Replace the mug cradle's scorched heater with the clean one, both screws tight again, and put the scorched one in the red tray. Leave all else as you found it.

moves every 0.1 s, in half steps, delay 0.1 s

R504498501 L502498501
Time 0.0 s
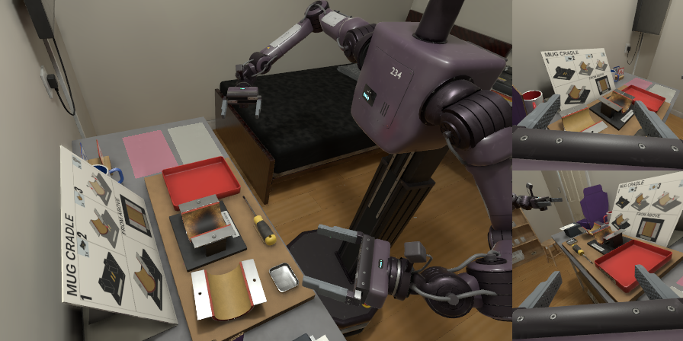C542 R496639471494526404401513510110e567574558 L534619324408514537537500593110e656629342

B504499505
B515498516
B528497530
B538496541
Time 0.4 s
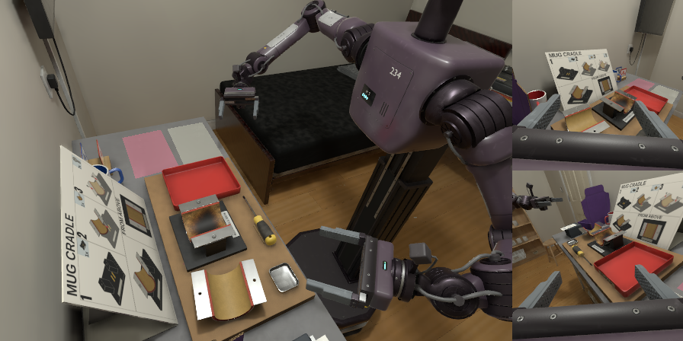C542 R493638467497526403401512506110e562574556 L535618322407513534534500594110e656629343

B542496547
B541496545
B534496538
B523497525
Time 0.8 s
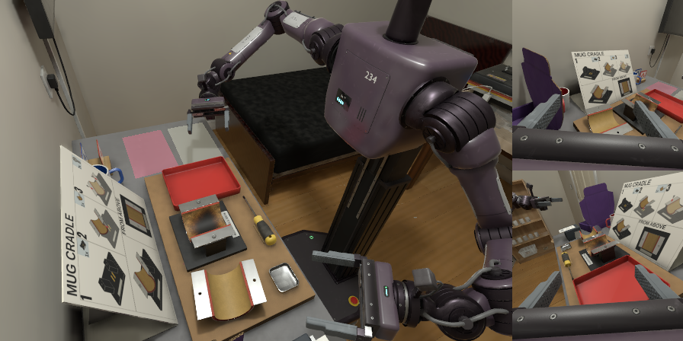C542 R469639445510526404401513493110e529575544 L531619307403514521521500598110e650629345

B509499510
hold
hold
L503500499
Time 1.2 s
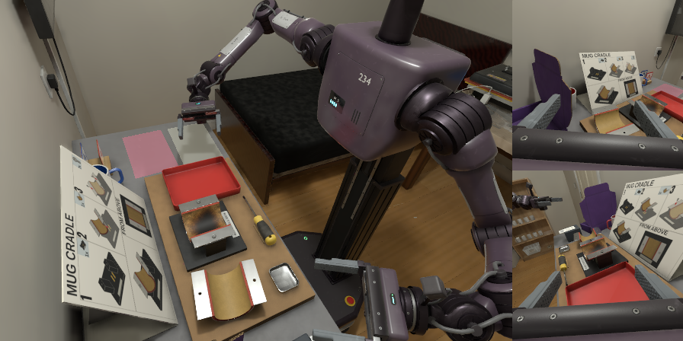C542 R466639440513526404401513490110e518573539 L533618304403514518518500598110e649629346

hold
hold
hold
hold
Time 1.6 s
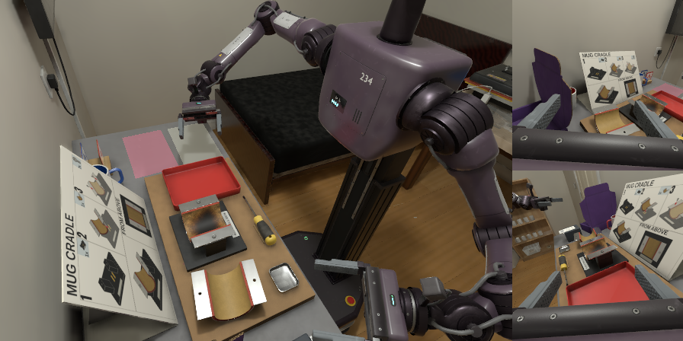C542 R466639440513526404401513490110e519574539 L532619304403514518518500598110e649628345

hold
hold
R517500487506496502460
R532502469511492506460
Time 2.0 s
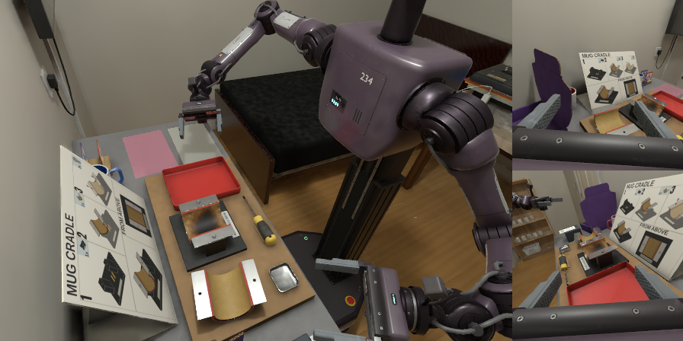C542 R467639440514527405401513490110e519574539 L533619304403514518518500598110e649628346

R549506452516490510460
R566508441523486513500
R578508431529482515500
R587510425531478515500
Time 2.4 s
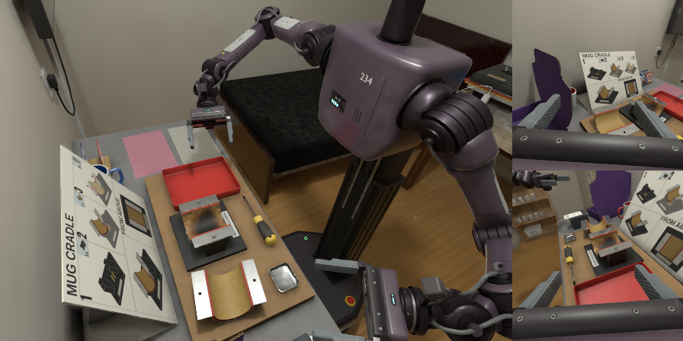C542 R478641428519541411402507482110e519579539 L533619304403514518518500598110e649628346

R589512424531476515500
R587512423532478516460
R584512422532480516467
R580518425529480515500
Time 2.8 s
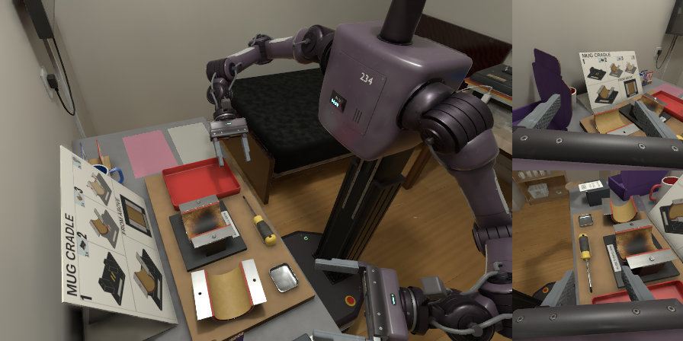C542 R498643410527563427406501467070e514600530 L533619304403514518518500598110e649628346

R563540438522486510500
R540562455512492507500
R523562472506496502500
R512550485
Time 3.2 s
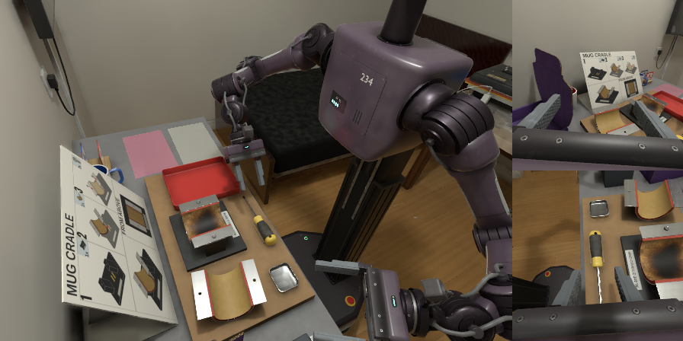C542 R510654397529574439410500457050e505614511 L533619303403514518518500598110e649628346

R506528496
hold
hold
hold
hold
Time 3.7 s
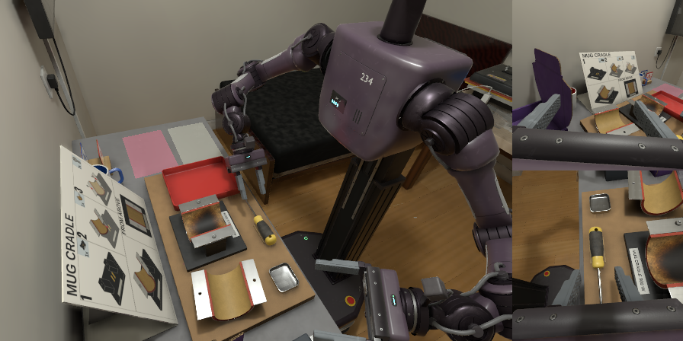C542 R510659396529574439409500458050e506617509 L533619304403514518518500598110e649628346

hold
R501496504
hold
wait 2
R508514490
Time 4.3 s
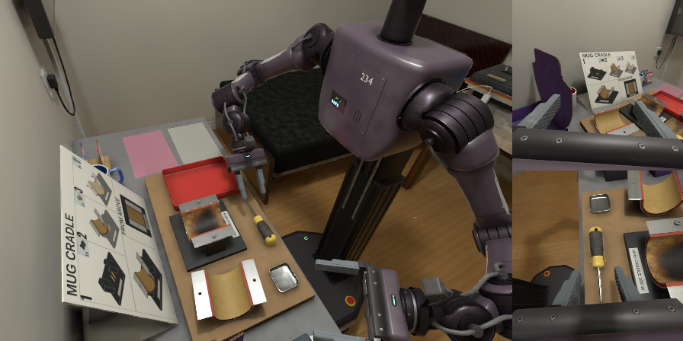C542 R510659396528574439409500458050e506617509 L533619304403514518518500598110e649628346

R513528477
R516540468
R520546463499498502500
R519544466
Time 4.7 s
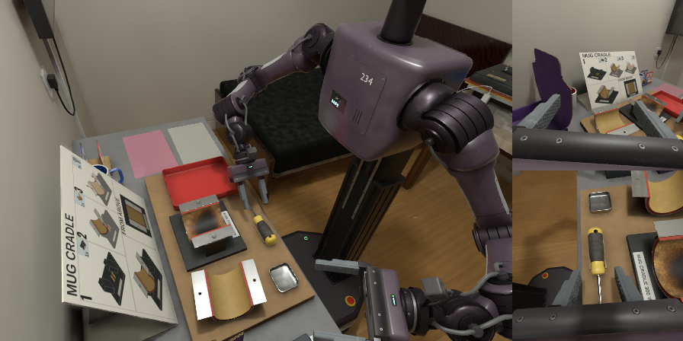C542 R513666390529574439410500457050e506621505 L533619304403514518518500598110e649628346

R517538472
R514528479
R510520484
R505510493
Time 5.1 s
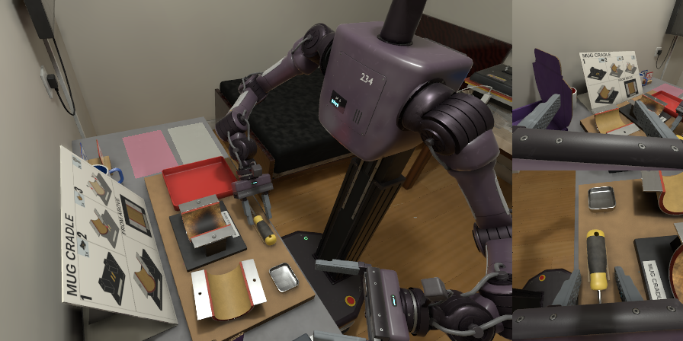C542 R516674384529574440410500457050e508626499 L533619304403514518518500598110e649628346

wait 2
R501498503500500500460
R501498503500500500460
R499498502500500500460
hold
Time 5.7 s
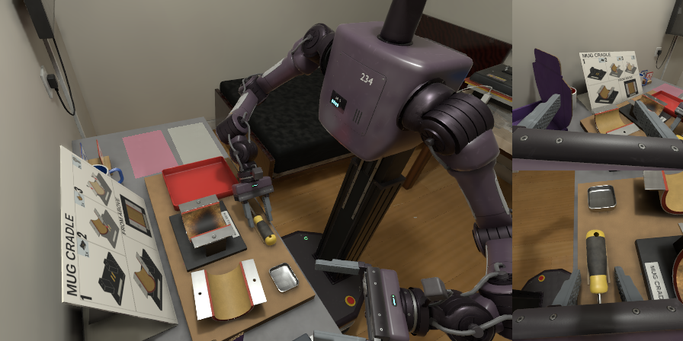C542 R517675383529575440410500457050e508627498 L533619304403514518518500598110e649628346

R501500503498500499460
R501500503498500499471
R501500503
hold
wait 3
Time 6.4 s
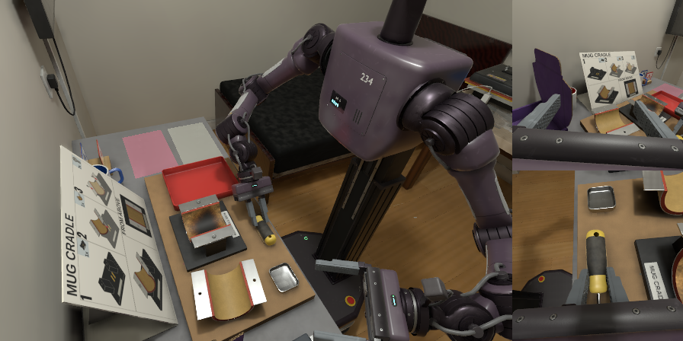C542 R517675383529574439410500457026e508627498 L533619304403514518518500598110e649628346

R501478503 L499498515507502492460
R501452503 L497496531516506485460
R501430504 L496494545524508475460
R500420506496500499500 L496494558533510467500
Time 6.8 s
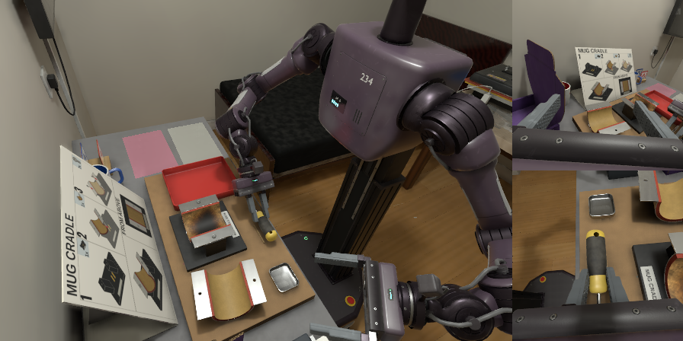C542 R517668383529574439410500457026e507625498 L532619308405520522521490597110e649628344

R499416508492500497500e488486504 L496492569539514463500
R498414510489500494500 L496492575540516459460e497450431
R498410512484502492500 L495492579541514457469e497438427
R496404516480502491500 L497490580544514456500e492430427
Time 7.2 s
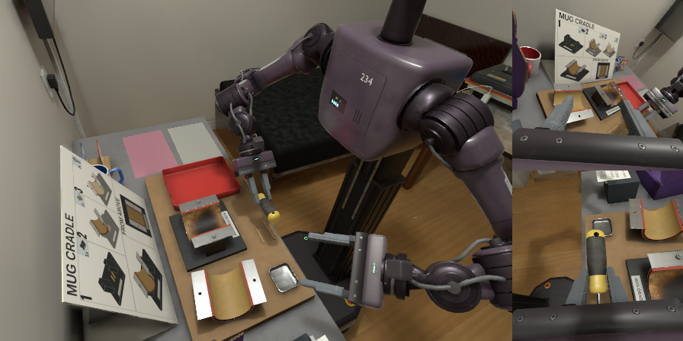C542 R516649385531569435409500458026e504622500 L531617323417538540522455587064e648620333

R498402518478500490500 L497488578545516459500e480436431
R496404518478500490500 L497488578543516458500e468446437
R496422516482502491500 L498486576543514458500e463450444
R498444512485502495500 L497484578543514458500e461450450
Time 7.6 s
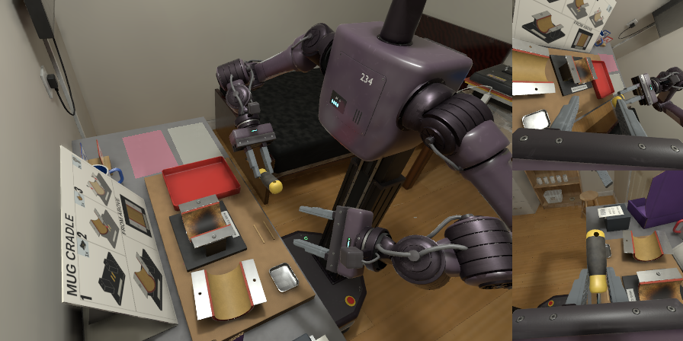C542 R515628388534556424409500459026e504617507 L530615340436545563510424564055e644607318

R500470506 L497482578545514459500e456458456
L496484575542514460500e456464463
L489496577532510469500e459476472
L482506579522506480500e459498483
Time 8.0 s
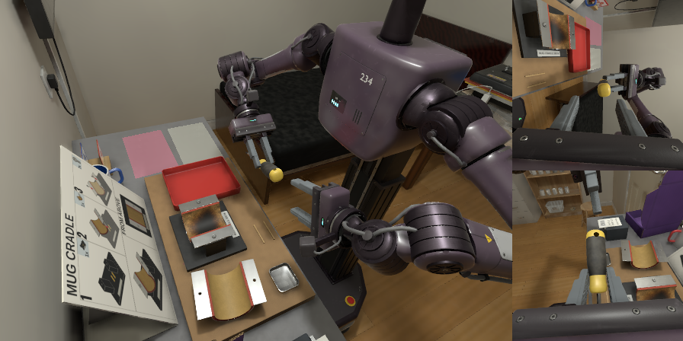C542 R515623389535551422409499459026e505616510 L528612356457538582488408537055e635598308

L482512568512504491500e460518492
L483512553
L489506530500500500500
L498502510
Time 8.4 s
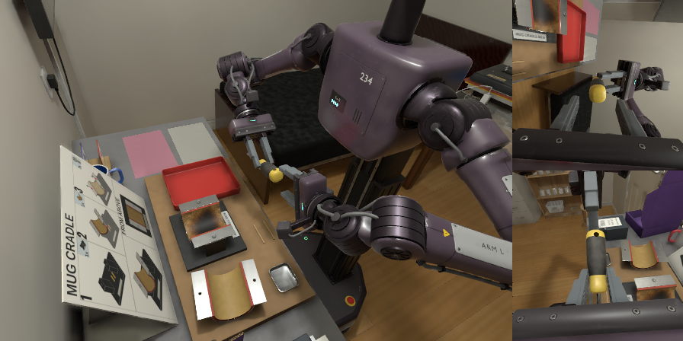C542 R515623389535551422409500459026e505616510 L524615369462534586483406530055e628600306

hold
hold
hold
L501498503
L495502513
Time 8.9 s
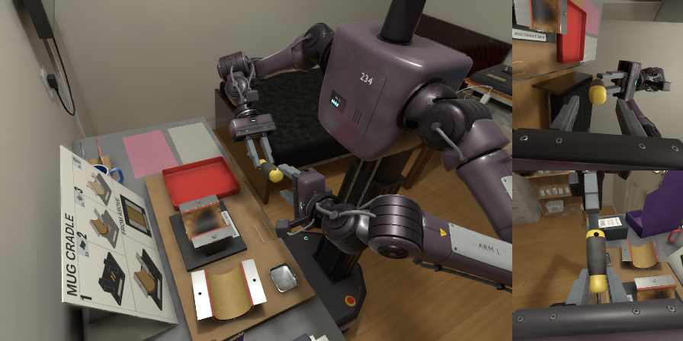C542 R515623389535551422409499459026e505616510 L524615370462534586483406530055e627601306

L486512533502500501500
L481516546
L480518550
L482518551
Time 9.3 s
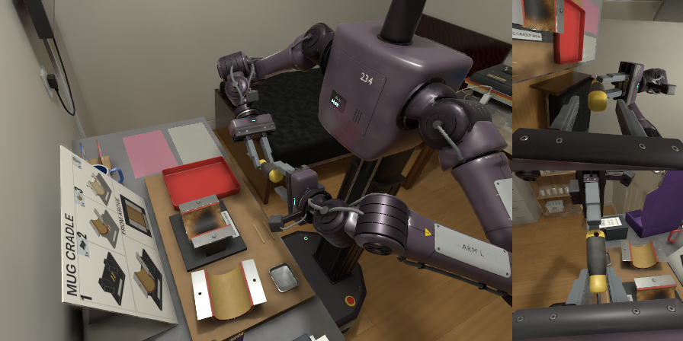C542 R515623389535552422409499459026e505616510 L521618376462533586483406529055e622606307

L482516549
L489512536
hold
hold
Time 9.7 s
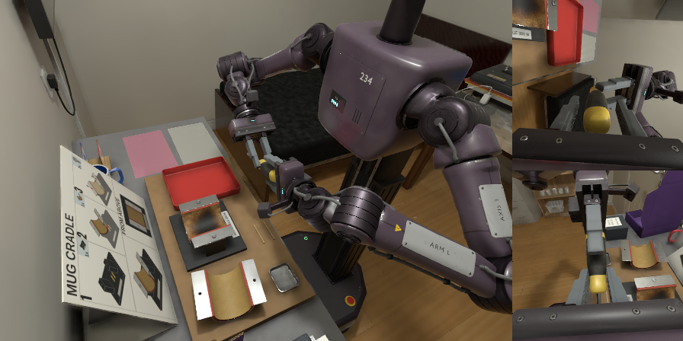C542 R515623389535551422409499459026e505616510 L516621385462534586483406529055e615613309

hold
L502498501500500500460
L501498503500500500460
R501498503 L501498503500500500460
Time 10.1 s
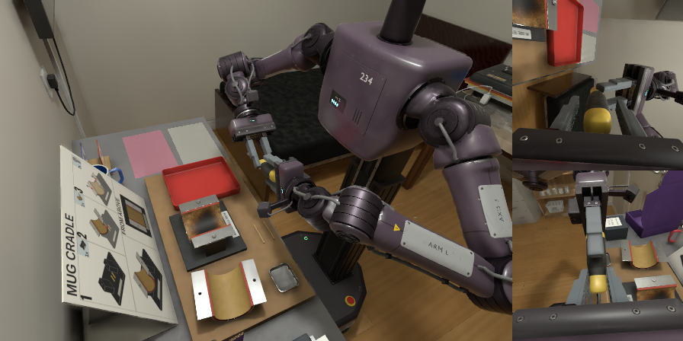C542 R515623389535551422409499459026e505616510 L516622385462534586483406529055e615613309

L502498501500500500460
L502500501500500500466
hold
L502498501
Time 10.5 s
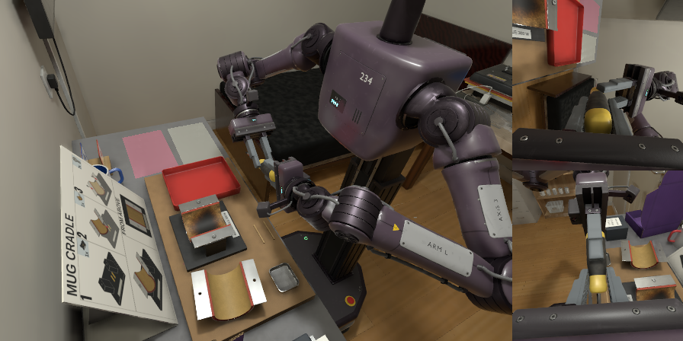C542 R515623389535551421409499459026e505616510 L516622386462534586483406529029e615613309

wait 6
L504498501
hold
hold
hold
R501500503500500500524
hold
hold
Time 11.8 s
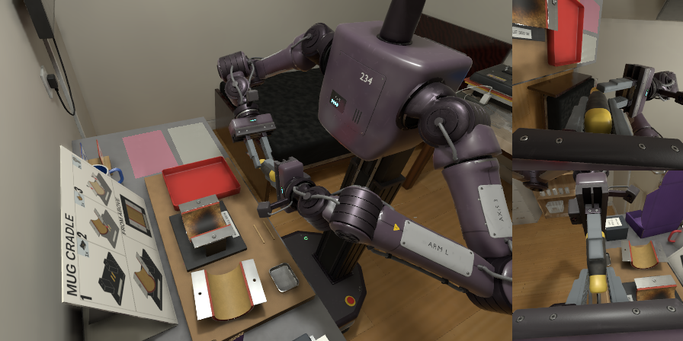C542 R515623389535551421409499459026e505616510 L516622386462534586482406529029e615613309

hold
hold
hold
L502498501
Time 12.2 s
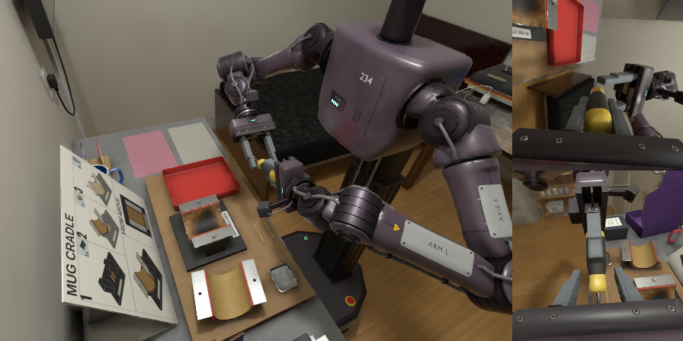C542 R515623389535551422409500459050e505616510 L517621386462534586483406529029e615613309

hold
R498492512
R489478530
R479466552
R473456569
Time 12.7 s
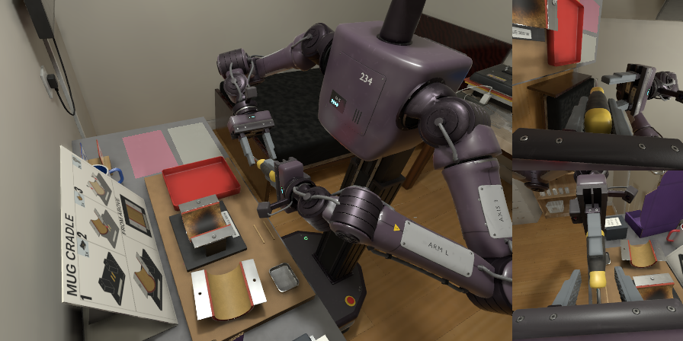C542 R513621392535551421409499459050e506613513 L516621385462534586483406529029e615613309

R467464573499506497520
R463486565496514499500
R462508552496520499500e558472562 L500498500497500501500
R465524538496524499500e560514535 L494494494489502502500
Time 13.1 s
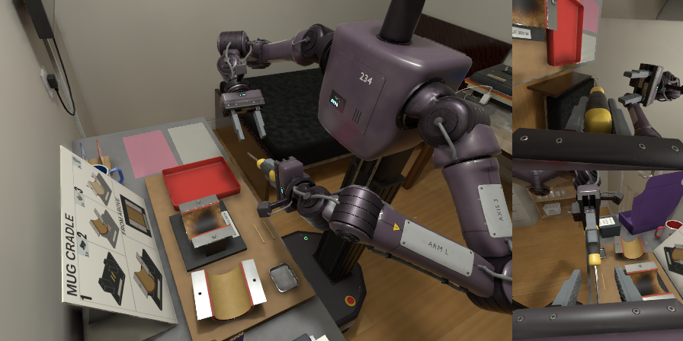C542 R505614407530550419406500465050e513602529 L516621386462534586483406529029e615613309

R464538528496528499500e566542518 L483492488478504503500
R463546521496534499500e567548509 L473488482465508502500e421488490
R461552514498536499500e564546504 L463482474454512503500e391476490
R465552502498534499500 L462482471450514503500
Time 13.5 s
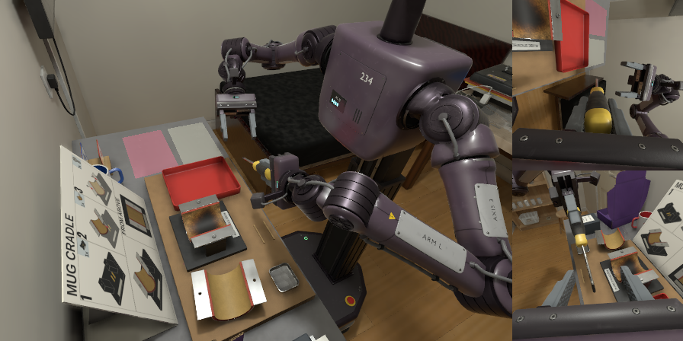C542 R497622413513548413401500485070e528608534 L513620383464547581485412545029e605611307

R474546489498528499500 L465484474454516503500
R482542481500524500500 L468484476459516502500e412420491
R484538473500522500500 L468488476460516500500e431388485
R486536469500520500500 L469490474460518498500e439376493
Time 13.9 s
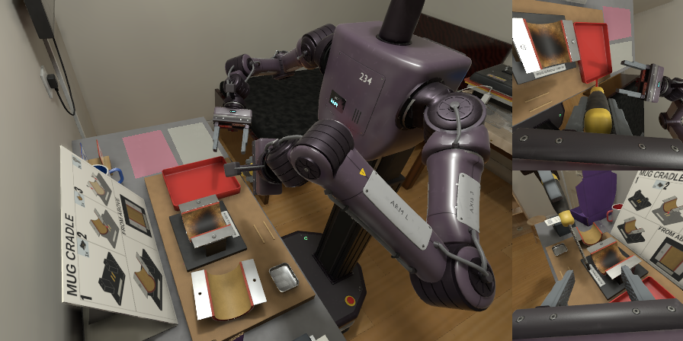C542 R490633412493547412400501508070e536616533 L504617377472572563494433574029e582599305

R486534467500520500500 L468492471458518498500e444374507
R488532470499518502500 L465496468455522496500e437370526
R489530472499516502500 L459500466453524494500e434366546
R494520483500510500500 L458504463450526490500e432368569
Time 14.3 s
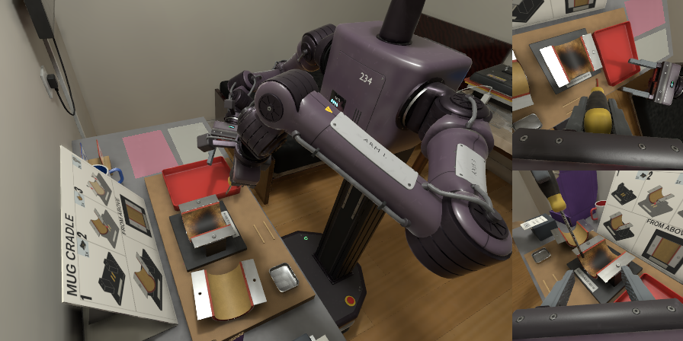C542 R486641404480546414403501522070e539623527 L496616371483590540505460592029e569571307

L459504462451528489500e433380591
R504498501500502500500 L465502466457526489500e442408594
R504498501 L474500473467518490500e455440582
L488498485481510495500e473470552
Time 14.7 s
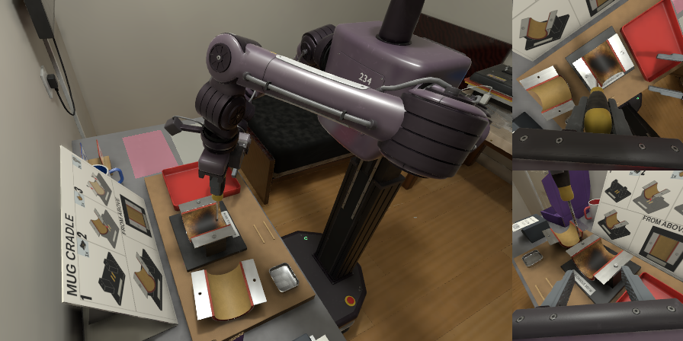C542 R485644402476546415404501527070e540626525 L486617363497600508523493597029e555545324

hold
hold
L503500497
hold
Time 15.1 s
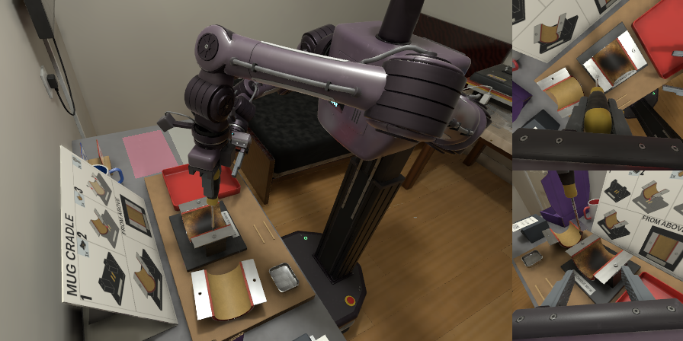C542 R485644402476546415404501527070e540627525 L485617361499600499527501596029e552541330

L503500503500502500500
L503504503501534498500e503478516
L504508499501574498500e506464524
L505508498500594500500e507474515
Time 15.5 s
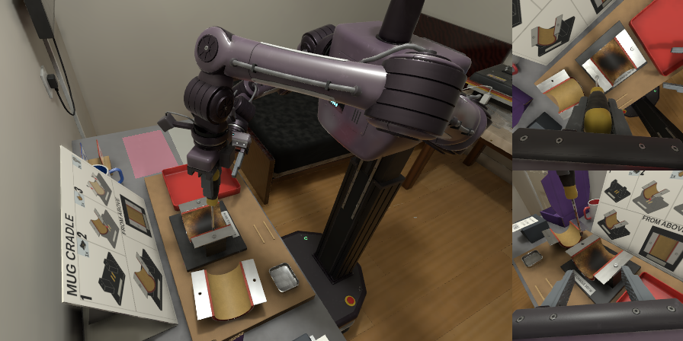C542 R485644402476546415404501527070e540626525 L484618361500600500538500593029e552539332

L507508498502598501500e503486510
L504510499502598501500e502486511
L504510499500596500500
L504510499500596500500
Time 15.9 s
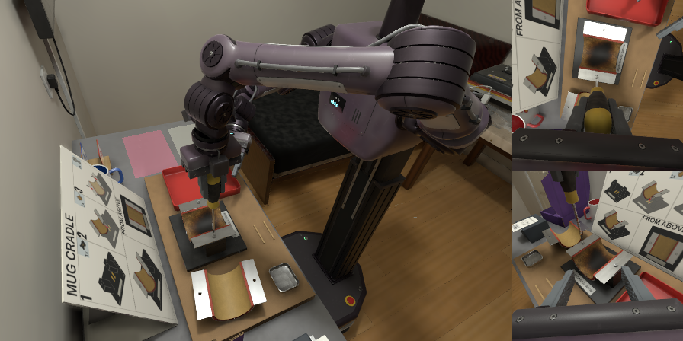C542 R485644402476546415404501527070e540627525 L485620361500600500590500543029e554534334

L504510499502594501500
L503512497502564501500
L503514497
L503510499500466500500
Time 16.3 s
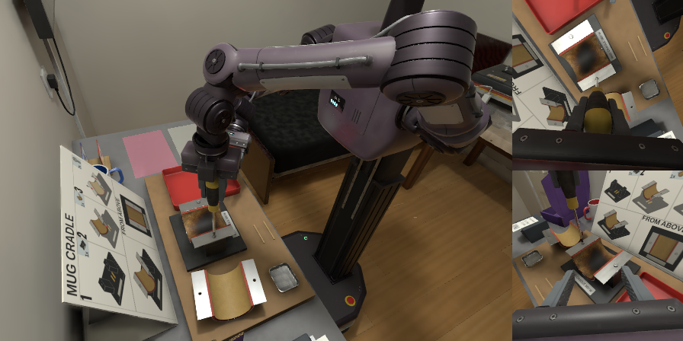C542 R485644402476546415404501527070e540627525 L485623361500600501598500480029e555531336

L504510501498416499500
L503506503500394500500e491522488
L502506501502388501500
L503504499502386501500
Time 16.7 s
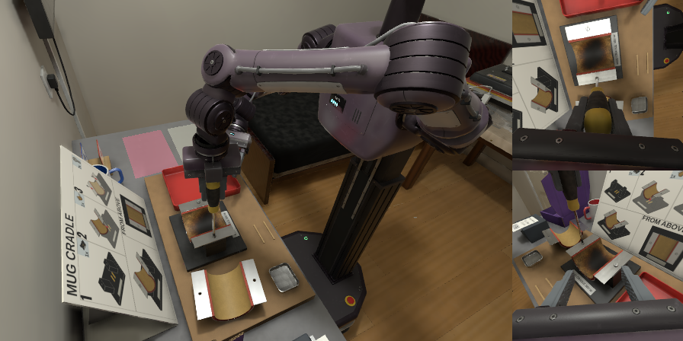C542 R485644402476546415404501527070e540627525 L485624361500600499596500529029e553534335

L502504501502386501500e496514492
L502504501502386501500e496506499
L502504501500388500500e496506501
L502504501502388501500e497500503
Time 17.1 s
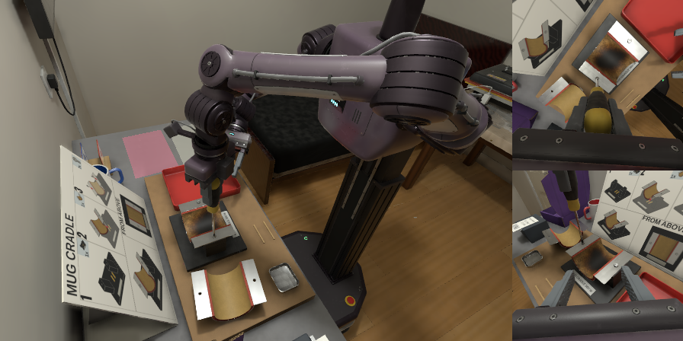C542 R485644402476546415404501527070e540626525 L485624361500600500539500592029e552537333

L502504501502386501500
L502504501500388500500e496506501
L503504499502388501500e499500504
L503504499502388501500e498504499
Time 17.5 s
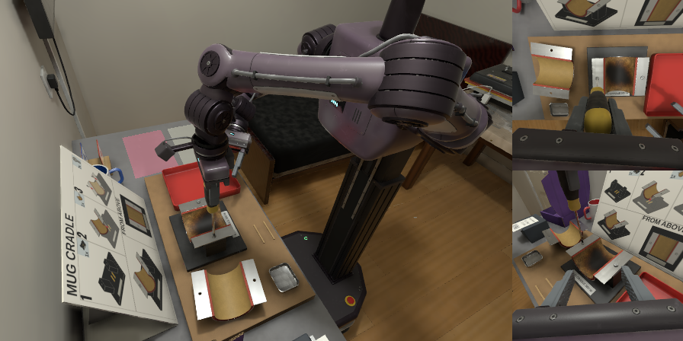C542 R485644402476546415404501527070e540626525 L484624361500600500456501590029e552537334

L503504499502386501500e496506499
L503504499502386501500e494508498
L503504499502388501500e496504501
L503504499502388501500e497502501
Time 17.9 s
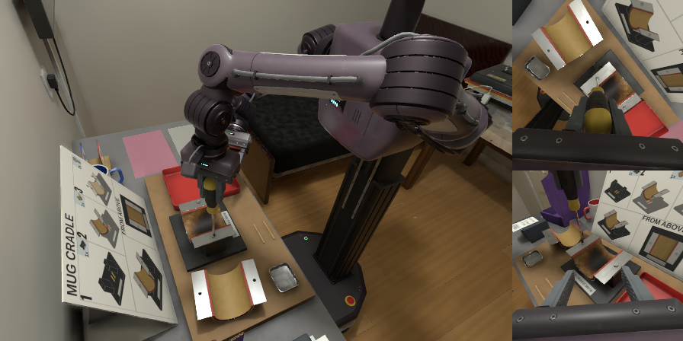C542 R485644402476546415404501527070e540626525 L484624360500600500403500526029e552537333

L504504499502386501500e496506499
L504504501502388501500e498504499
L504504499502388501500e496508499
L504504501502388501500e496506499
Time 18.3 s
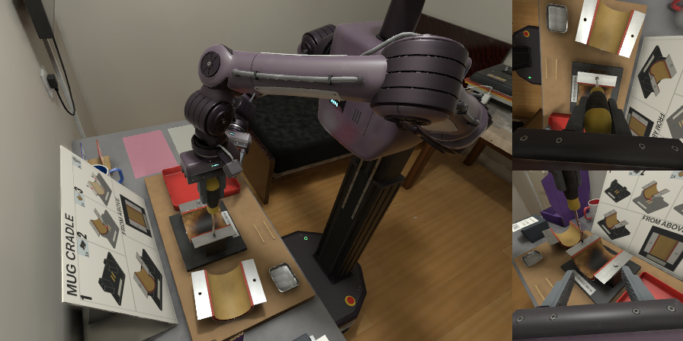C542 R485644402476546415404501527070e540627525 L484624360500600500417500444029e553537334

L504504499502388501500e496504499
L504504501502388501500e497506497
L504502501502390501500
L502498501502424501500
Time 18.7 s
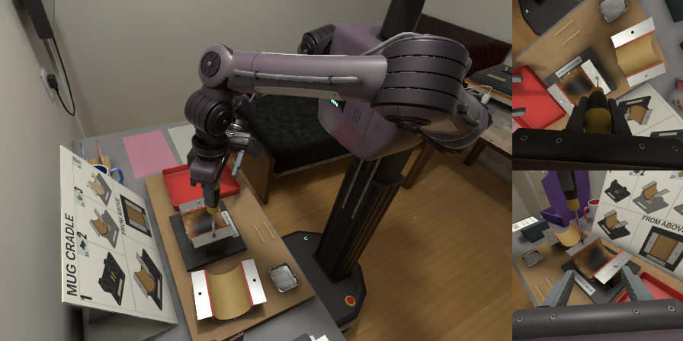C542 R485644402476546415404501527070e540626525 L485624360500600499488499401029e553537333

L503490499502472501500
L503488499502534501500
L502492501502586501500
L504496501502610501500
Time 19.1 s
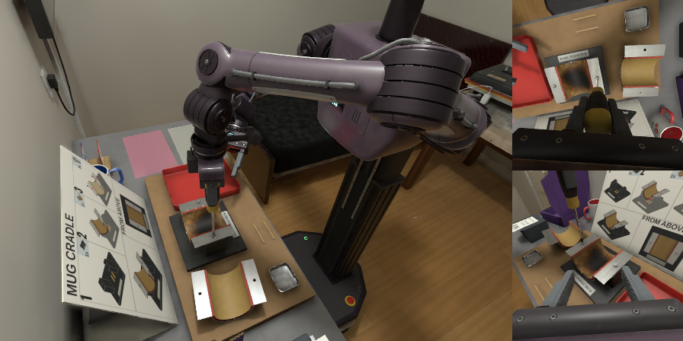C542 R485644402476546415404501527070e540626525 L484623360501600500509500400029e552538332

L503498499500614500500e504476518
L501498498499616502500
L502498501499616502500
L504498501500614500500e504476525
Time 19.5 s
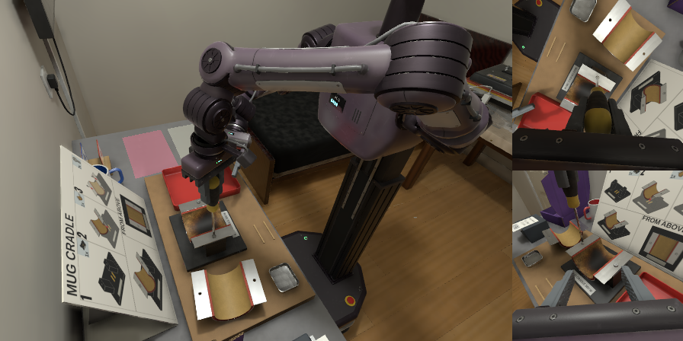C542 R485644402476546415404501527070e540626525 L484622360500600500430500429029e554533335

L503498499500614500500
L504498499499616502500
L504498501501616503500e500496506
L504498499500616500500e495504502
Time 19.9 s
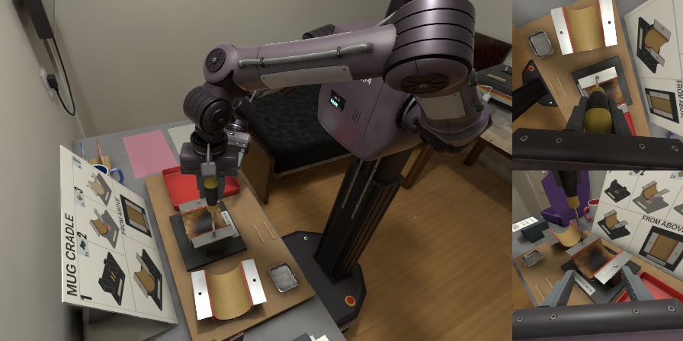C542 R485644402476546415404501527070e540626525 L484622361500600500400500510029e555528340

L503498499500616500500e496502505
L502498501500616500500e497502503
L504498501500614500500e496504499
L506498500502614501500e497500501
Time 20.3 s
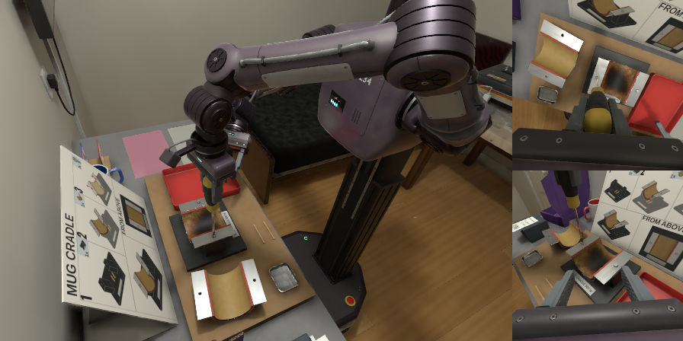C542 R485644402476546415404501527070e540627525 L484622361500600500445500584029e555528340

L505500498502616501500e501498504
L505498498500616500500e499500504
L504498499500616500500e497500503
L504498499502616501500e499498504
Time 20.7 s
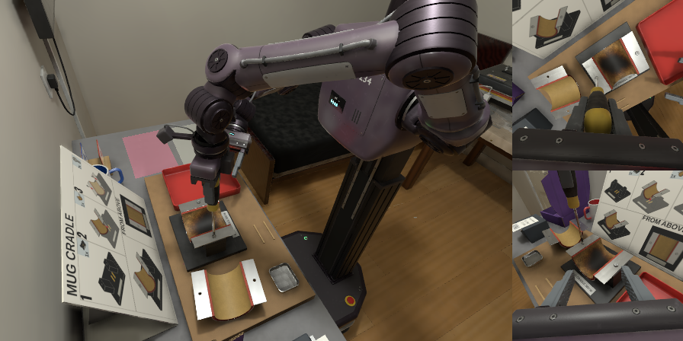C542 R485644402476546415404501527070e540627525 L485622361500600500530500595029e555527340

L505500498502616501500e499502502
L505504498499616502500e493516491
L503512499499612502500e490516492
L503510497500574500500e491506501
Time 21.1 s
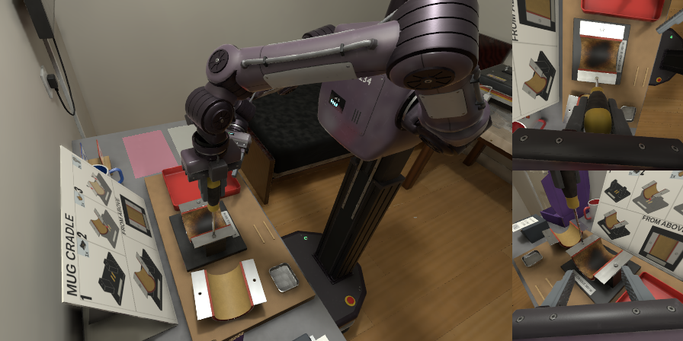C542 R485644402476546415404501527070e540627525 L485623361500600500594500535029e556528339

L503504499500528500500
L504504499500506500500
hold
L503504499502496501500
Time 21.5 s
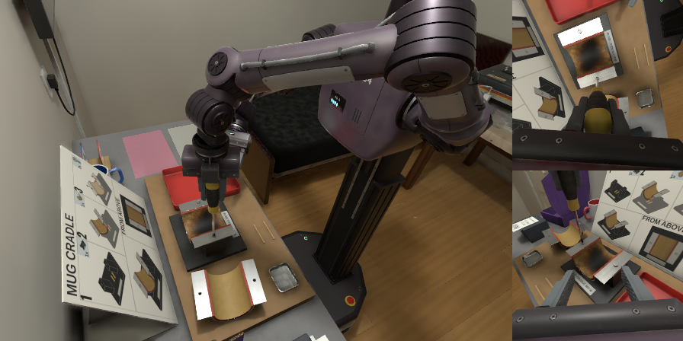C542 R485644402476546415404501527070e540626525 L485624361500600500600500502029e555528340

L502504501502458501500
L502504501500412500500
L502504501500390500500
L502504501502382501500
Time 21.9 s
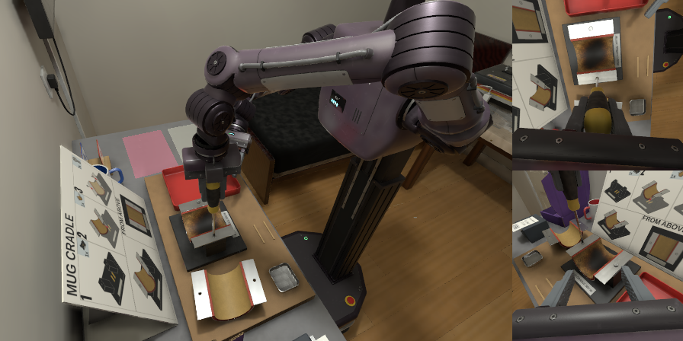C542 R485644402476546415404501527070e540626525 L485624361500600500594500534029e554530338

L503504499502380501500
L503504499502382501500
L503504499502382501500e496514494
L502502501500382500500
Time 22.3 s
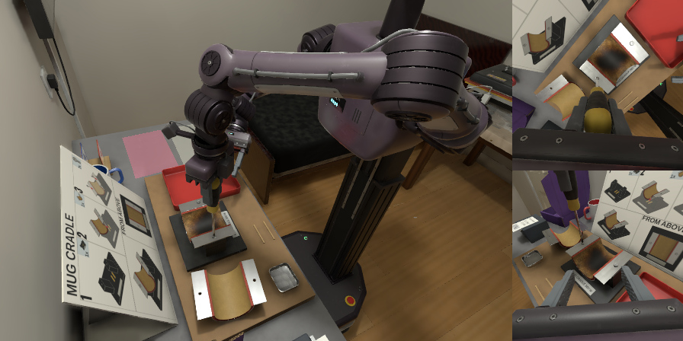C542 R485644402476546415404501527070e540626525 L484624361500600500533500594029e552537334

L504504501500382500500e496506501
L502504501502382501500e499496504
L503504499502382501500
L502504501500382500500e496506501
